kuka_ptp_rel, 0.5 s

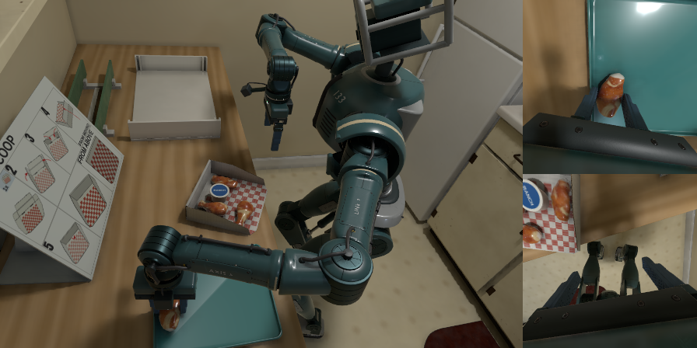R joints 101 8 -83 114 -76 93 -91, 278 39 131, -1 -1 -100, 33 -94 1, 110. L joints 88 85 -92 85 90 -86 -76, 392 558 24, -1 1 -100, -97 -24 1, 44. Torso joints 342. Base. Camera 225 865 737, 6 -73 -68, -98 -18 12

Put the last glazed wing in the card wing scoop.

L: PTP_REL {A1 0.09, A2 0.16, A3 0.11, A4 0.11, A5 -0.03, A6 -0.21, A7 -0.06}
L: GRIP(38.8)
